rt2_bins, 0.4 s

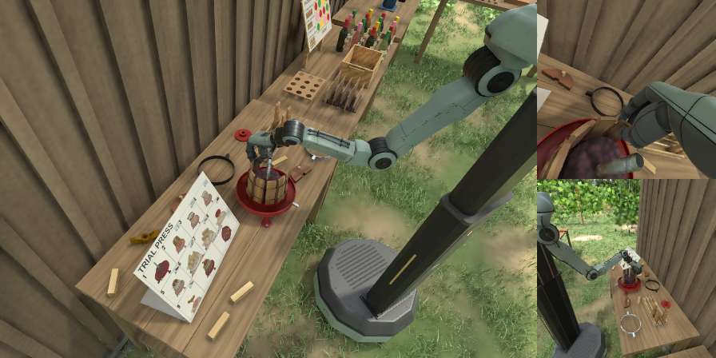R 478 523 200, 5 3 -100, 96 27 5, 5, tips 20 45 148, 31 68 150, 8 68 149, -14 51 67. Base. Camera -304 1028 1158, 53 -39 -75, -51 -85 8

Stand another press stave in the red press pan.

0 128 128 127 128 128 128 240 126 111 134 130 137 131 129 136 131 128 128 128 128 128 128
